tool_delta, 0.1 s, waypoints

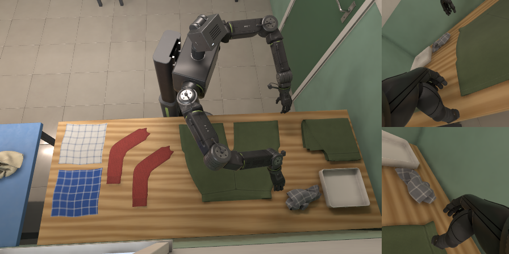R 439 1280 227, 0 100 1, 49 1 -87, 53, tips 13 9 105, 18 75 106, 3 75 105, -10 76 102, -24 78 90. L 534 1312 672, -1 100 1, -35 -1 94, 55, tips 13 -8 105, 18 -75 106, 4 -76 105, -10 -76 102, -24 -78 91. Base. Camera 2217, 0 92 38, 100 0 0

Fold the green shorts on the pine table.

R490518549499500513500t500495500i500498500m500499500r500498500l500498501 L510468537501499506501t500503500i500502500m500502500r500502500l500501500 B500500500
